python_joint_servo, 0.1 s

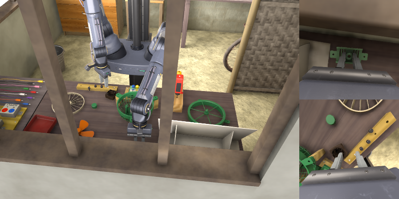R joints -34 37 -28 140 -18 10 73, 283 -160 91, 0 0 -100, -70 -71 0, 41. L joints -7 75 0 46 -28 49 24, 712 112 68, 27 1 -96, 4 -100 0, 21. Torso joints 580. Base. Camera 1463 226 1085, -73 -7 -68, -10 99 1
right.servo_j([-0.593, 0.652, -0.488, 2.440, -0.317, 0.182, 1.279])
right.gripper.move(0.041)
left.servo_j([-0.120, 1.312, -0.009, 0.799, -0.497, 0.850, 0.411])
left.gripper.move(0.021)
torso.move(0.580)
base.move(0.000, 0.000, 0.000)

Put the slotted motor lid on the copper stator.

left.servo_j([-0.182, 1.168, -0.025, 0.992, -0.499, 0.834, 0.474])
left.gripper.move(0.013)
